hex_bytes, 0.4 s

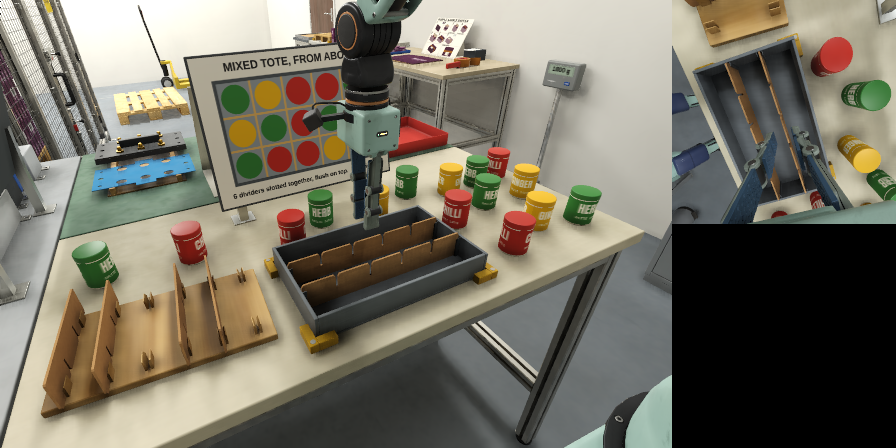R 40 323 553, 0 100 0, -40 0 92, 28. Base. Camera 436, -2 53 85, 100 4 0

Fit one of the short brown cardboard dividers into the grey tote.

A367CD7647F2809B74CC0800800800
